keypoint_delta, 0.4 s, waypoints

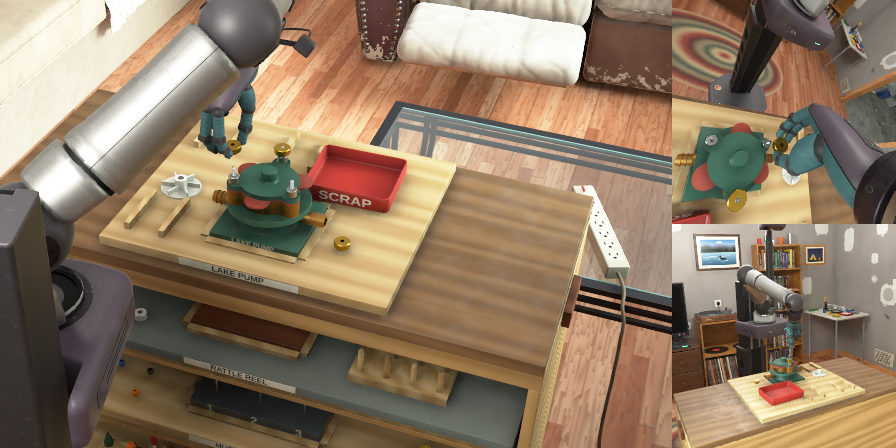R -127 936 1462, 7 100 6, -70 10 -71, 20, tips 14 30 124, 24 65 125, 6 64 125, -10 42 56, -22 42 51. Camera 1107, 2 60 80, 100 -3 0

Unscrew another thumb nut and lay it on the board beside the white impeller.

R489506577501501446509498511t501516495i499492497m500492497r499501499l500500500
